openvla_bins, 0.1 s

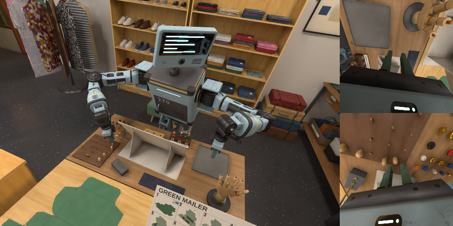R -388 182 1120, 8 77 63, -18 -61 77, 22. L 231 216 869, -11 79 60, -45 49 -74, 23. Base. Camera 1703, 10 -79 -60

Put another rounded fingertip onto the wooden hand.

128 128 128 128 128 128 51 128 128 128 128 128 128 54 128 128 128
